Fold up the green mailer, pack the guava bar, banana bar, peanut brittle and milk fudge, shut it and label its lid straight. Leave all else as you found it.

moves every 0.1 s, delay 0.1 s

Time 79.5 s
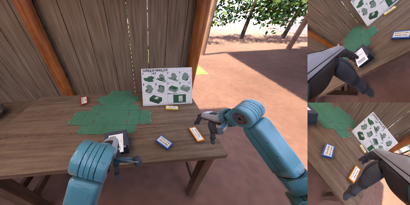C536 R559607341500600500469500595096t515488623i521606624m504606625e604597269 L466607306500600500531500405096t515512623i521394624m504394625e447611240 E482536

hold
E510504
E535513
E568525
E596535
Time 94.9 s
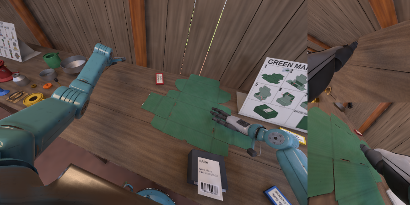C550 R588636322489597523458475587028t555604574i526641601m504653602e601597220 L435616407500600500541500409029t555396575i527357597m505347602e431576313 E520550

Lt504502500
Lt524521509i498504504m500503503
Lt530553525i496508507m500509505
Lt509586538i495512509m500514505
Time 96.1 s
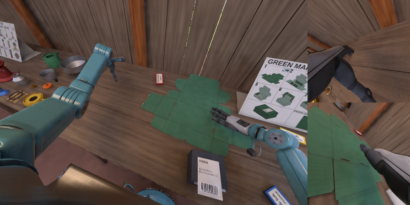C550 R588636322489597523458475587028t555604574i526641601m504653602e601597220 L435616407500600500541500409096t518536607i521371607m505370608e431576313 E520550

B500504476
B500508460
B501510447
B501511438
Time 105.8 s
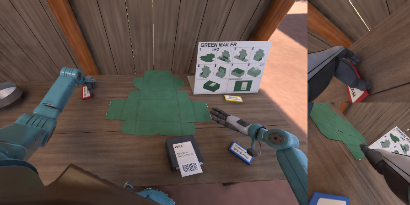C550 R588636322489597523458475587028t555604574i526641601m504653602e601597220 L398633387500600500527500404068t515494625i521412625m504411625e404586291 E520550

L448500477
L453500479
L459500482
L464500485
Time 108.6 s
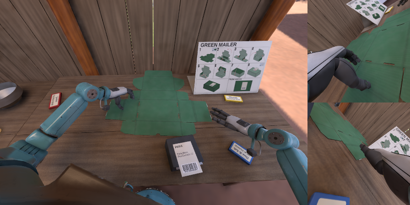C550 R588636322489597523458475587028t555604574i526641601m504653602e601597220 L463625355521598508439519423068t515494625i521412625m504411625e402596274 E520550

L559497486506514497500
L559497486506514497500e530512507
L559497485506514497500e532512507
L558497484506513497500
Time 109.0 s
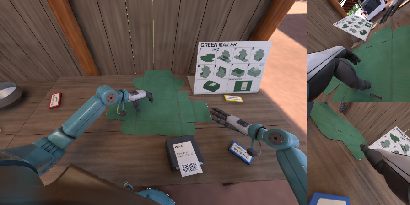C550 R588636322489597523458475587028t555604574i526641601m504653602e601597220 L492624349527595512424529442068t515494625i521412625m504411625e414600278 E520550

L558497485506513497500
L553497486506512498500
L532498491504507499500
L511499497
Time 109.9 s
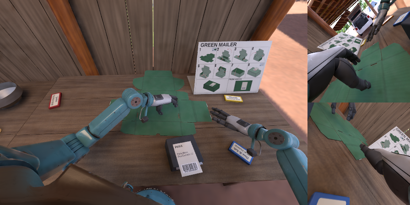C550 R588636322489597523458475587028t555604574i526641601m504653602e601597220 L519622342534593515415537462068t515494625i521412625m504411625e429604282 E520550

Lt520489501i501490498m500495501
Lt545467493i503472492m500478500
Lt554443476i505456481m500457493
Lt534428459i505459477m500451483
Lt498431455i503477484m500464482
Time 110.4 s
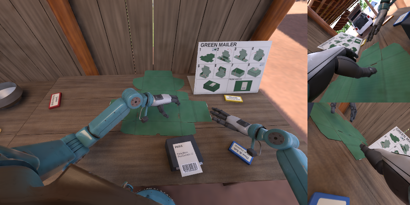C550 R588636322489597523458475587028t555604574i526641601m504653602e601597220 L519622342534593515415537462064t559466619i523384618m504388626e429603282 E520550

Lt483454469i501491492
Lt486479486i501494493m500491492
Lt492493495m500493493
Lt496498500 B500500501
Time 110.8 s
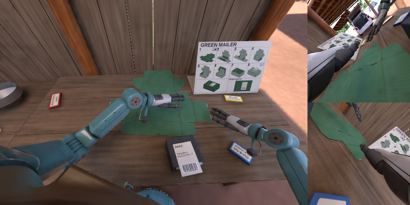C550 R588636322489597523458475587028t555604574i526641601m504653602e601597220 L519622342534593515415537462027t560398575i526360601m504352607e429603282 E520550

Li500499499 B500500510
B500499524
B500499540
Lt501500500 B500498553
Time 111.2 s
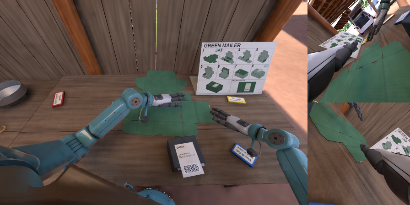C550 R588636322489597523458475587028t555604574i526641601m504653602e601597221 L519622342533593515415537462029t556396575i527356597m504347602e428603281 E520550

B499498562
B499498566
B500498567
Lt498499500 B500498564
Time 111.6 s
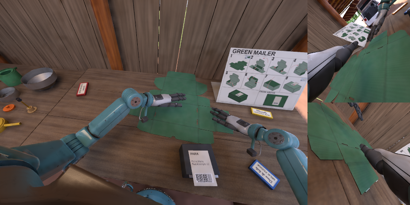C550 R588636322489597523458475587028t555604574i526641601m504653602e601597220 L519622342534593515415537462030t557397575i527357597m504347602e429603282 E520550

B499498556
B499498545
Lt501500500 B500499532
B500500516
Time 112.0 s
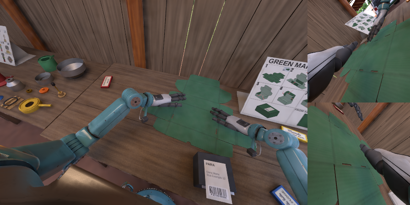C550 R588636322489597523458475587028t555604574i526641601m504653602e601597222 L519622342534593515415537462029t556396575i527357597m504347602e428603281 E520550

hold
Lt499500500
Lt498499500
hold
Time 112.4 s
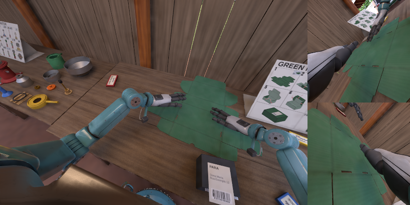C550 R588636322489597523458475587028t555604574i526641601m504653602e601597220 L519622342534593515415537462030t558397574i527357597m504347602e429604282 E520550

Lt500499500
Lt500500499
Lt501500500
Lt499500500
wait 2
R510502510500498500500 L507519497
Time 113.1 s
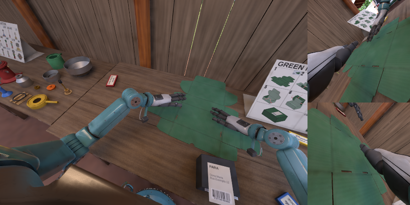C550 R588636322489597523458475587028t555604574i526641601m504653602e601597220 L519622342534593515415537462030t557397574i527357597m504347602e429603282 E520550

R521504519500496500500 L514539493t498499500
R526506524500494500500 L517548492t499500500
R526506524500494500500 L515544492t501500500
R526505524500495500500 L509527495t501500500
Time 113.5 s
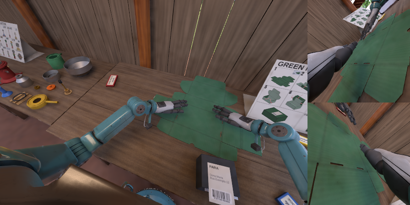C550 R595638328488597522453475585028t555604574i526641601m504653602e602594229 L524635340534593515415537462029t555396574i527357597m504347602e432606279 E520550

R524506522500495500500 L503511498
R516511512 L499510499
R507517501 L498517499t501501500
R503521496 L497520499
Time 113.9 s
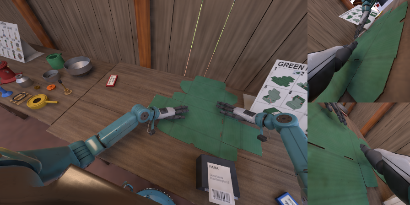C550 R604641337485597521447474581028t555604574i526641601m504653602e601588244 L526644338534593515415537462029t556396574i527357597m504347602e434607277 E520550

R501520497 L496519499t499500500
R496512501 L492513502
R489508504499500499500i500501498m500499501 L487507505
R480506508i501501498 L480505509
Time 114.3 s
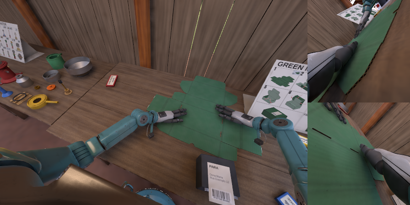C550 R604647336485596523448473581030t555604574i526643598m504655600e599588246 L524650339535593516415538463032t556396574i527355594m505344599e433607277 E520550

R475505509m501498503 L476504511i499503504
R477505508m501498503 L477504510t499500500i499504504m499503504
R483505507i502500499 L482504508i498504505m499504505
R490505504i502496502m502497504 L489503505i498504505
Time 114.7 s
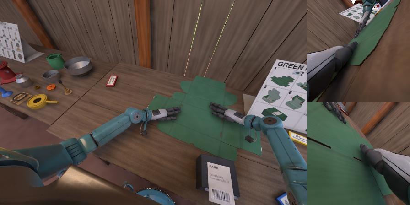C550 R597647340485596523448472581031t555604574i526644597m503655600e595590246 L517650342535592516415538463032t555396574i528354594m505344598e427605279 E520550

Ri502500498 Lt501500500i498504505m498505507
Ri502498500 L497504501i498505506m498506507
Ri502499499m501495505 Lm498505506
R498504499 Li498505506m498504505
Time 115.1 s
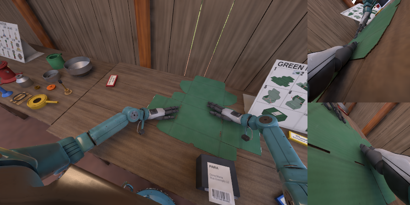C550 R594647341485596523448472581031t555604574i527644595m504656599e594591247 L514650343535592516415539463031t555396574i527355595m505344600e425604280 E520550

Rm502494506 Lm498505506
Lm498505505
R499501499i500499501 L498501500i498506506m498505506
R499494499i500499502 L498495500m498505505
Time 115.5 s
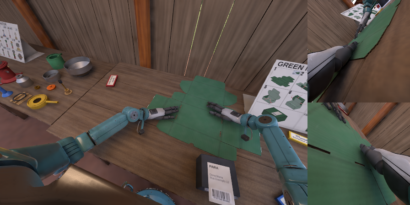C550 R593647341485596523448472581030t555604574i528643594m504655599e594591247 L514650343535592516415539463031t555396574i527355596m505345600e425604280 E520550

R499488498i499499503m503495506 L498489501m498506506
R500485499i499500502m502495506 L498486501m499504504
R506485493497502499500i499499502m499500500 L498482507496498504500i500499499m500501500
R515486482494507499500i500500501m498503497 L495479519491494510500i501496496m501497497
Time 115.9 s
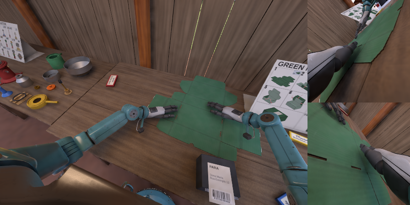C550 R593643340486597522448474581027t555604574i527642597m506650606e596591245 L513646343534593515415537463025t555396574i525361601m503351606e424604280 E520550

R522489473491510499500i500501500 L493476528487491514500m501496496
R524489470490511500500m499503497 L490476531486490516500m501497497
R524489471490511500500 L490477532486490516500i501499499
R524489471491511499500 L490477532486490516500
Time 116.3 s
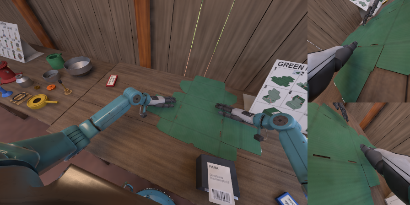C550 R601638330490599512458485590029t555604574i527643597m504653603e603591235 L510637353516599502415515449029t555396574i526357597m504347603e430599291 E520550

R524490471491511499500 L493482524489492512500
R524489471490511500500 L496490511494496506500
R524489471490511500500
R524489470490511499500
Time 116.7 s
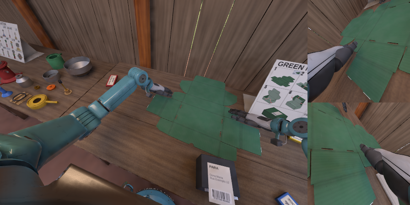C550 R612633318492600500474498596030t555604574i527643597m504654602e610588225 L506630362500599487421492439029t555396574i527357597m504347602e438590302 E520550

R519496477492508499500 L500505500
R509508489496504500500 L500513500
R502517498 L500519500
R500520500 L500520500
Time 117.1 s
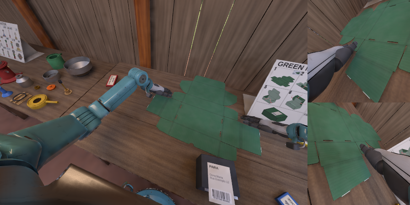C550 R619632308492599491485508599030t555604574i527643597m504654602e614585220 L506632362500599487421492439029t555396574i527357597m504347602e438591302 E520550

R500516500 L501515500
R500508500 L501507500
R498502500 L501502498
R494501498m500499501 L501501494
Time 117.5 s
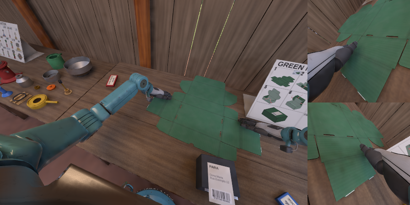C550 R619638308492599491485508599030t555604574i527643597m504654601e613587220 L506638362500599487421492439029t555396574i527357597m504346601e439592301 E520550

R492501497 L502501492
R492500497m501498502 L503501491m501501501
R491500498 L501501494
R490501501m501498502 L495500499
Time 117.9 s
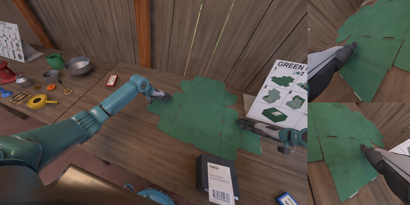C550 R617638307492599491485508599030t555604574i527643597m504654601e612588218 L507638359500599488421492439030t555396574i527357597m504346601e438593299 E520550

R488501504 L489500503m501501502
R484501506m501498502 L484501506
R481501506m501498503 L481501507m500502502
R480501507m501498503 L480501507
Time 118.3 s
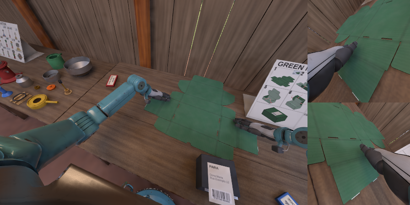C550 R611638308492599491485507599030t555604574i527643597m504654601e611589219 L503638360500599488421492440030t555396574i527357597m505345601e436593299 E520550

R482501506 L482501506m499502502
R486501505 L486501505m498502502
R491501503 L491500503
R495501502
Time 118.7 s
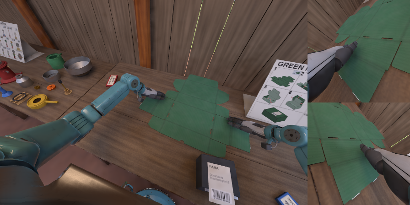C550 R604638311492599491486507599030t555604574i527643597m504654602e609591220 L496638362500599488421493440030t555396574i527357597m505346601e431593299 E520550

hold
R500501500m502498502 Lm499502503
hold
hold
B500501500
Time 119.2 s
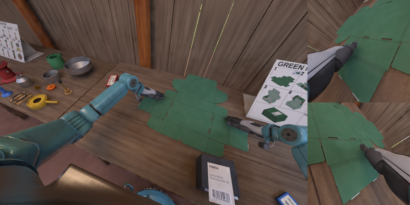C550 R603638311492599491485507599030t555604574i527643597m504653602e609591221 L495638362500599488421493440029t555396574i527357597m504347602e431592299 E520550

Lm499501501 B500502500
hold
B500501500
hold
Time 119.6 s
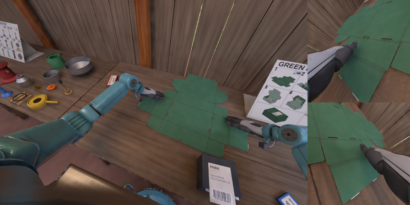C550 R603638311492599491485507599030t555604574i527643597m504653602e609591221 L495638362500599488421493440029t555396574i527357597m505346602e431592299 E520550

B500502500
hold
B500503500
Rm501498502 B500504500
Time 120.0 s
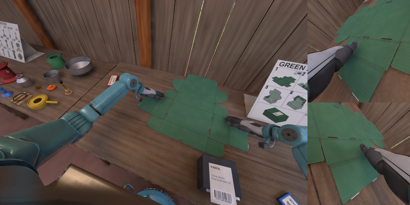C550 R603638311492599491485507599030t555604574i527643597m505653602e609591221 L495638362500599488421493440029t555396574i527357597m504346602e431592299 E520550

B500504500
B500504500
B500505500
Lm499502502 B500506500
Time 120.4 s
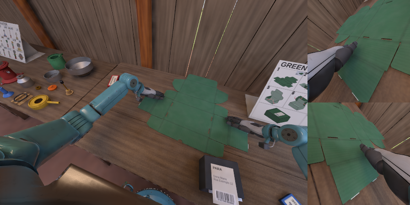C550 R603638311492599491485507599029t555604574i527643597m504653602e609591221 L495638362500599488421493440029t555396574i527357597m504346602e431592299 E520550

B500506500
B500506500
B500507500
B500508500
